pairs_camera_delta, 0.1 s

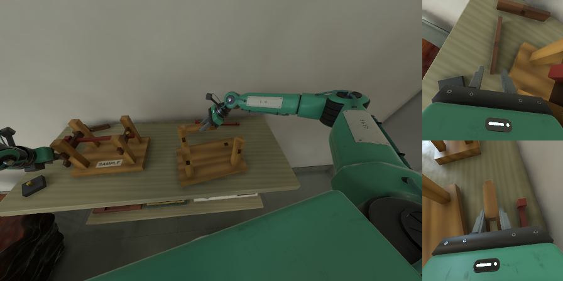R -48 -70 727, -71 51 48, -8 -74 67, 28. L -637 78 580, -21 18 96, 93 -28 25, 40. Base. Camera 547, 0 -67 -74

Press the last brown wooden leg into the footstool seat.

R: position x=+14 y=-10 z=-23 rotation rx=-0.5 ry=+14.4 rz=+0.0 grip=-27 | base forward=+0 left=+0 turn_left=+0.0
